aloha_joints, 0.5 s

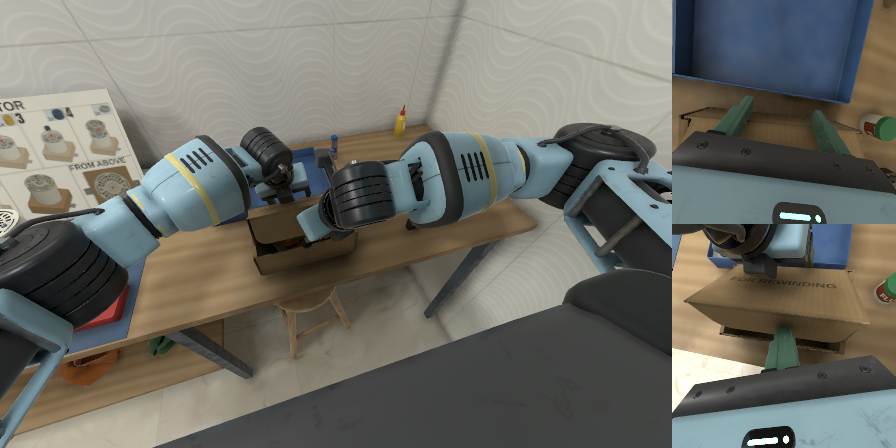R joints 109 36 -90 125 49 -77 72, 497 -71 955, 56 22 -80, 36 -93 0, 0. L joints 103 2 -84 61 -119 71 60, 651 -39 890, 38 -14 -91, -5 -99 13, 81. Torso joints 422. Base. Camera 180 -22 1326, 62 -18 -76, -28 -96 0
[1.799, 0.042, -1.458, 1.073, -2.072, 1.237, 1.046, 0.73, 1.901, 0.628, -1.573, 2.180, 0.850, -1.337, 1.264, 0.00, 0.422, 0.000, 0.000, 0.000]

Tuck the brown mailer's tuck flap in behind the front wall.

[1.799, 0.043, -1.459, 1.077, -2.064, 1.242, 1.036, 0.73, 1.848, 0.628, -1.631, 2.187, 0.748, -1.307, 1.307, 0.00, 0.422, 0.000, 0.000, 0.000]
